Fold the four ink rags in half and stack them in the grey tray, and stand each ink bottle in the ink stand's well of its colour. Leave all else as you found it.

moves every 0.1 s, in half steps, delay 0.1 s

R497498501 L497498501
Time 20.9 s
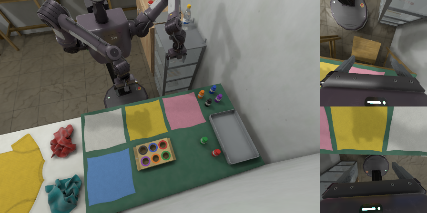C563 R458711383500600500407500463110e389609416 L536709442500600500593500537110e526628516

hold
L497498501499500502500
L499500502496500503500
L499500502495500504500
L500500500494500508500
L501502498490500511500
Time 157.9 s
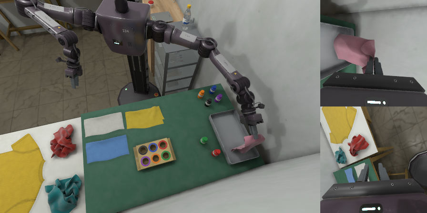C563 R374712392482587453505548587028e329630465 L633700307525547415513412455003e576661431

L490530528516502504500
L490528528514502503500
L490528528514502503500
L489528530513502505500
L490528531512502504500
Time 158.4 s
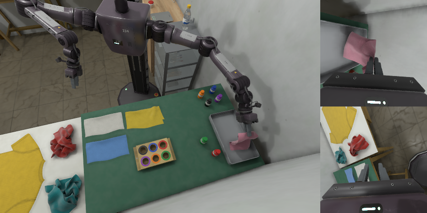C563 R374712392482587453505548587028e329630465 L631709313521559422515419443003e577660433

L490528531512502502500
L489526530512502502500
L490526531512502504500
L489526533512502504500
L489526533514500503500
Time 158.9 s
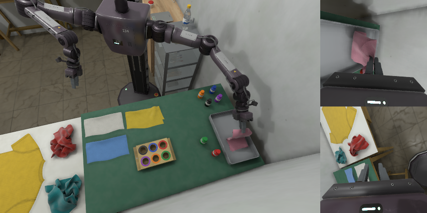C563 R374712392482587453505548587028e329630465 L628717321518568429517427434003e578660436

L492524532512500502500
L490524531512502504500
L489526533512502504500
L490524531512500502500
L489524533512500502500
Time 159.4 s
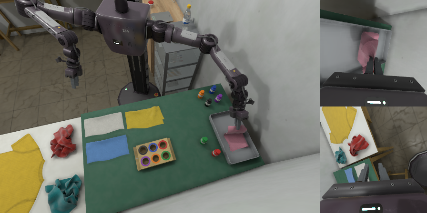C563 R374712392482587453505548587028e329630464 L626725330515577437518436426003e579660438

L489526533513500505500
L491526534515500506500
L491524534516500504500
L491524534516500504500
L489524533514500503500
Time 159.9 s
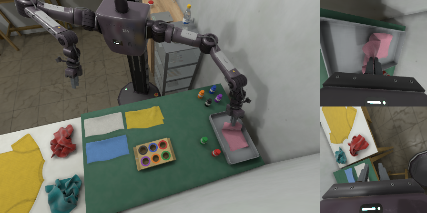C563 R374712392482587453505548587028e329630464 L624733338512585449520447418003e578661438

L489524533514500503500
L490524536514500503500
L489524533514500503500
L492520528512500502500
L492512519510500503500
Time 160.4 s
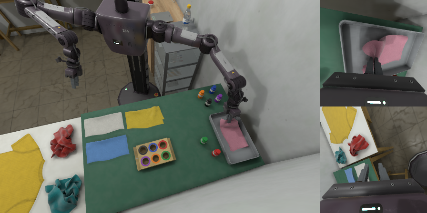C563 R374712392482587453505548587028e329630464 L622740346510591460522459411003e578661437

L494504511
hold
hold
hold
L503502499506500501500
L504508497512500502500
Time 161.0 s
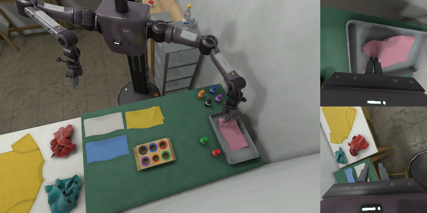C563 R374712392482587453505548587028e329630464 L622742348509593464522463410003e577662434

L501512494516502504500
L499512497516500504500
L494524503513498505500e448516418
L499518506512498504500e446514426
L504488497509500500511
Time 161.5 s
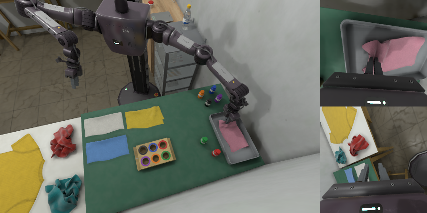C563 R374712391482587453505548587028e329630464 L622747347504597477524476406003e565665414

L503480495504502497500
hold
hold
hold
hold
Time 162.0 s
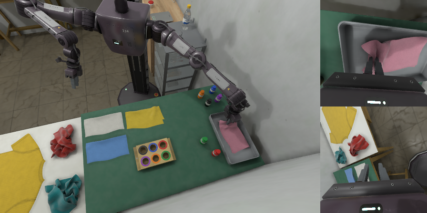C563 R375712392482587453505548587028e329630464 L623745346505598479523479405014e561666409

L495498504500500500510
L495496509e506496505
L496496512500500500510e515488515
L495494513e516488517
L493494512
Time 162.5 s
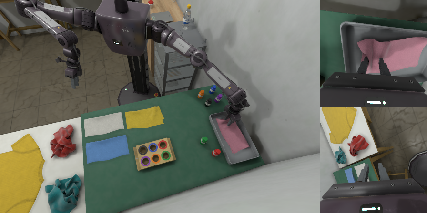C563 R374712392482587453505548587028e329630465 L623745347505598480523479405034e564663412

L493494512
L494494511
L496490507
L496484507498500499500
L495480506
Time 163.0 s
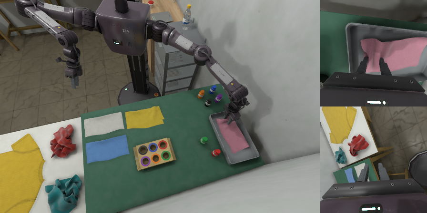C563 R374712392482587453505548587028e329630465 L623743349505598479523479405034e568661417

L496476507496500500500
L496474507
L495472506498500499500
L493472505496500498500
L492470507492500498500
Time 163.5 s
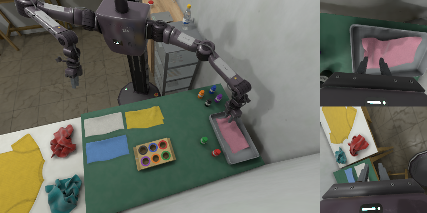C563 R374712392482587453505548587028e329630465 L622737349506597477523476406034e573658424

L486462509489500499500
L484458510488500498500
L486464506488500496500
L489474503492500498500
L493486501496500500500
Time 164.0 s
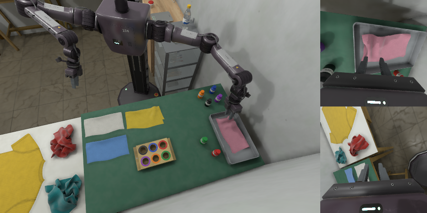C563 R374712392482586453505548587028e329630464 L619728351508594468522467408034e579658439

hold
hold
hold
hold
L478492504499494502503
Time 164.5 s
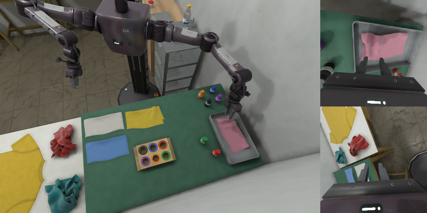C563 R374712392482587453505548587028e329630464 L619727351508594466522466409034e579658439

L453488503499490506506
L429482501499484511500
L411478498498478512510
L402476498498476512500
L403478499498476512504
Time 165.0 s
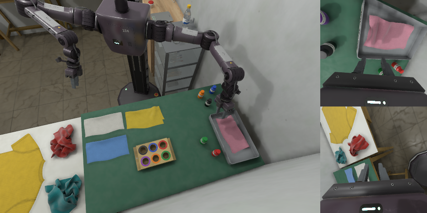C563 R374712392482587453505548587028e329630464 L599723350505594466540467415044e580660445

L403480499499476515500
L403482499499476515503
L403484499500476513500
L402490502503476511504
L401496504506476510500
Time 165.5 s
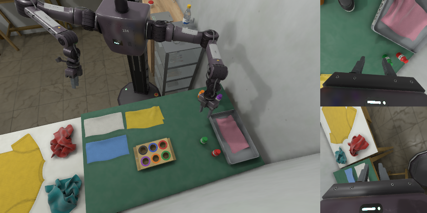C563 R374712392482587453505548587028e329630464 L572719350502594467562473427055e580659445

L403500503506476510503
L402504505508476511500
L402506505508478511503
L401504507509478509500e480482451
L401504507509476509503e478478448
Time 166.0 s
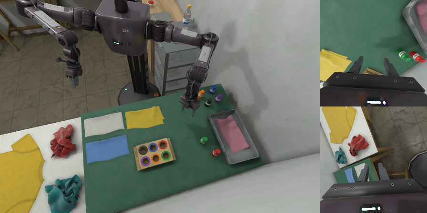C563 R374712392482587453505548587028e329629464 L546720351500597474579484441061e577656434

L402504505506476510500
L402506505506476510503
L402506505509476509500e465480438
L401506504509476509503e458468437
L403508503509476509500e456458443
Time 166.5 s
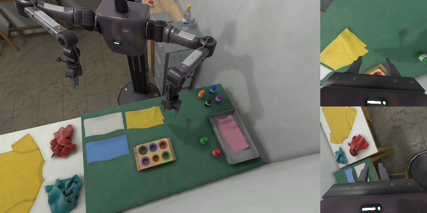C563 R374712392482587453505548587028e329630464 L518723351497598481592495460070e569650419

L403514503507476508503e450456444
L405518504508474506500e444466443
L407520505510472507503
L409524502511472506500
L409528502509474505503
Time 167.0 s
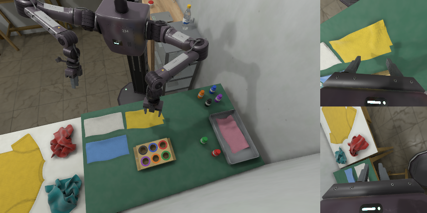C563 R374712392482587453505548587028e329630464 L492728352495599489599503484076e553644404

L407530501509474505500
L407528501509474505503e424510451
L409528502509474505500e421512456
L413526502509476505500e426520464
L429522501507480504500e435520473
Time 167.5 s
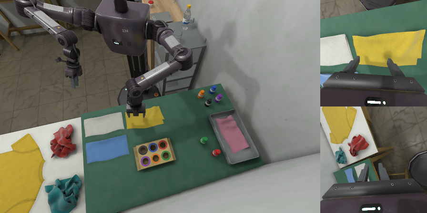C563 R374712392482587453505548587028e329630464 L467737352493600497599507509082e533647391

L450514501505484503500
L476508503
hold
L504498502
hold
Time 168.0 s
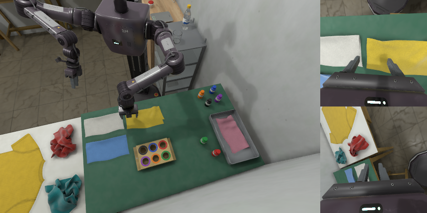C563 R374712392482587453505548587028e329630465 L460739352492600499598508517082e527649389

hold
hold
hold
L504500500
hold
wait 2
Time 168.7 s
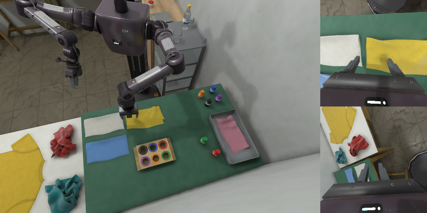C563 R374712392482587453505548587028e329630465 L460739352492600498598508516082e527649389

L501506503
L501514503500500500503
L501524503
L501530503
L501524503
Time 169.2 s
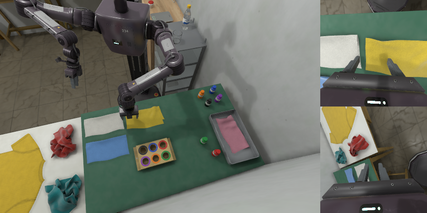C563 R374712392482587453505548587028e329630464 L460744352492600499598508517085e526652388

L501514503
L501508503
L501508503
L501508503
L502506501
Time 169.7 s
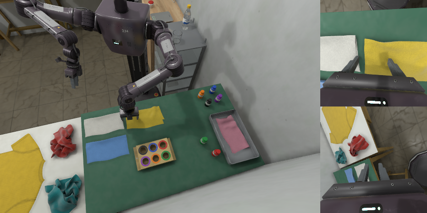C563 R374712392482587453505548587028e329630465 L460747352492600499598508516085e526654388

hold
hold
L507498504
L512498504
L513500505
L513500505
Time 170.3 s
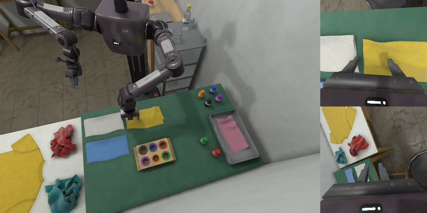C563 R374712392482587453505548587028e329630465 L461748352492600498598508517085e527654389

L516498504
L516498504
L513500505
L512500504
L510498503
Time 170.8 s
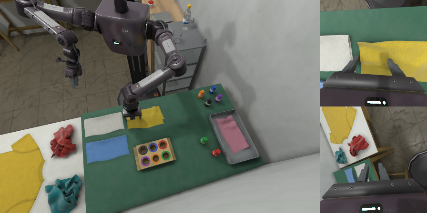C563 R374712392482587453505548587028e329630465 L464748353492600498598508516085e530654390

L508498502
L505500503
hold
hold
L502500501499500502500
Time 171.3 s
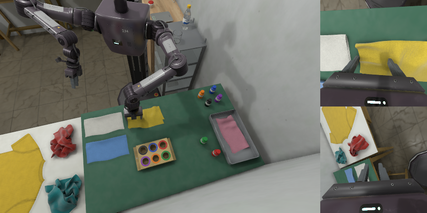C563 R374712392482587453505548587028e329630464 L466748353492600498598508516085e531654390

L502502501498500504500
hold
L504502502501500503505
L505502503
L507502504500500500500e500498500
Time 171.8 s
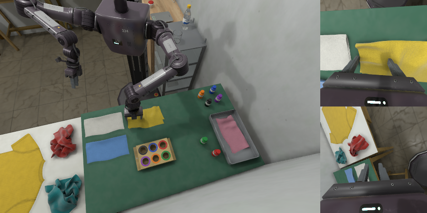C563 R374712392482587453505548587028e329630464 L466748353490600498598510517085e532654390

L512502504e502494501
L512502504
L512502504
L512502504
L512502504
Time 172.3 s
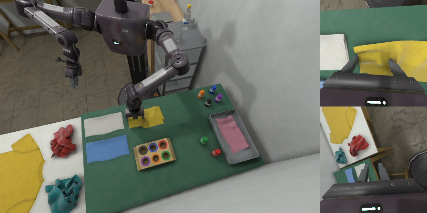C563 R374712392482587453505548587028e329630464 L468748353491600498598509516090e534653391

L512502504
hold
hold
L505502503
hold
L504504502500500500500
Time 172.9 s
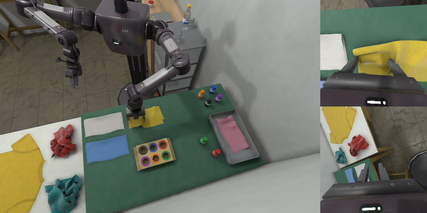C563 R374712392482587453505548587028e329630464 L469748353491600498598509517090e535653391

L503504504501500494500
L503506504503500486500
L502506501503500486500
L500504500502500488500
hold
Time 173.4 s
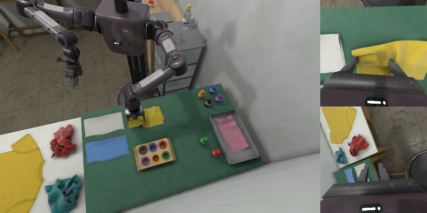C563 R374712392482587453505548587028e329630464 L469749353500600500599500517090e528653389

L501502503499500497493
hold
hold
hold
hold
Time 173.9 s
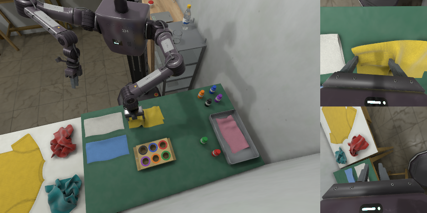C563 R374712392482587453505548587028e329630464 L469749353502600500599498517086e527653389

hold
L504502502500500500493
L501502503
L499502502501500498492
L499502502
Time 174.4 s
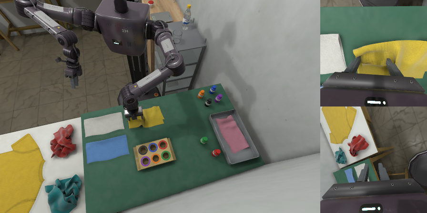C563 R374712392482587453505548587028e329630464 L469749353501600500599499517069e526653388

L499502502501500498494
L497502501
L497502501498500499492
L495502502
L496502503501500498494
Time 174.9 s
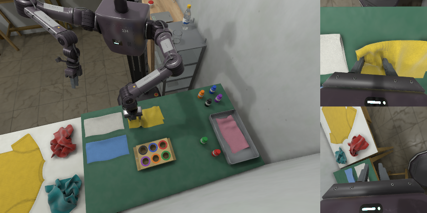C563 R374712392482587453505548587028e329630464 L468749353502600500599498517054e525653388

L499502502
L505502503500500500493
L508502502
L512502504499500497492
L513502505
